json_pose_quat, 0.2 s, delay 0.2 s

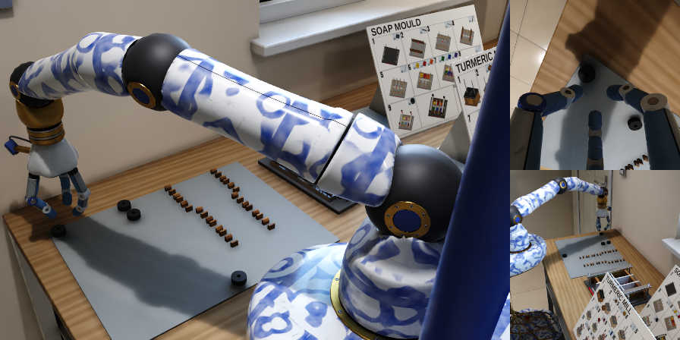R 675 140 69, -2 0 -100, -11 -99 0, 34, tips 0 -25 147, 21 13 147, -21 13 147. Base. Camera -131 470 662, 57 -62 -54, -73 -68 1
{"arm": {"position": [0.675, 0.140, 0.069], "rotation": [0.000, 0.998, -0.055, -0.008], "gripper": 0.034, "thumb": [0.000, -0.025, 0.147], "index": [0.021, 0.013, 0.147], "middle": [-0.021, 0.013, 0.147]}, "base": [0.000, 0.000, 0.000]}

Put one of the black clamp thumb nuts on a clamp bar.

{"arm": {"position": [0.685, 0.159, 0.057], "rotation": [-0.004, 0.998, -0.056, -0.003], "index": [0.022, 0.013, 0.147]}}
